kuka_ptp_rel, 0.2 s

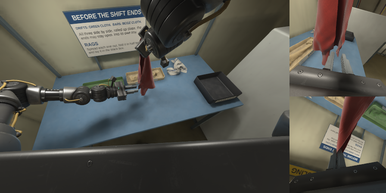R joints 142 0 -120 127 -60 -31 -14, 547 -24 446, 85 20 -48, -46 71 -53, 2. L joints 71 43 -111 115 11 -4 64, 491 36 185, 31 -91 -27, -95 -32 0, 22. Torso joints 839. Base. Head -3 57. Camera 120 -4 671, 54 -3 -84, -5 -100 0

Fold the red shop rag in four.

R: PTP_REL {A1 -0.08, A2 0.15, A3 -0.05, A4 -0.01, A5 0.08, A6 -0.06, A7 -0.17}
R: GRIP(5.4)
L: PTP_REL {A1 1.23, A2 -2.06, A3 -1.73, A4 -1.31, A5 1.18, A6 -0.15, A7 1.00}
